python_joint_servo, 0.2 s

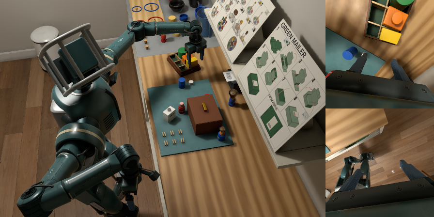R joints 35 113 -11 130 -59 97 -148, 259 -372 1119, 0 0 -100, 0 -100 0, 110. L joints 92 66 -93 64 -88 88 -60, 496 534 968, 2 -2 -100, 85 53 1, 68. Torso joints 400. Base. Camera 430 -1031 2242, -6 68 -73, 100 4 -4
right.servo_j([0.612, 1.968, -0.195, 2.262, -1.031, 1.692, -2.578])
right.gripper.move(0.110)
left.servo_j([1.610, 1.155, -1.630, 1.112, -1.527, 1.539, -1.051])
left.gripper.move(0.068)
torso.move(0.400)
base.move(0.000, 0.000, 0.000)

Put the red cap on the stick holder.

right.servo_j([0.615, 1.968, -0.201, 2.265, -1.034, 1.689, -2.578])
left.servo_j([1.622, 1.108, -1.665, 1.219, -1.492, 1.492, -0.839])
torso.move(0.401)
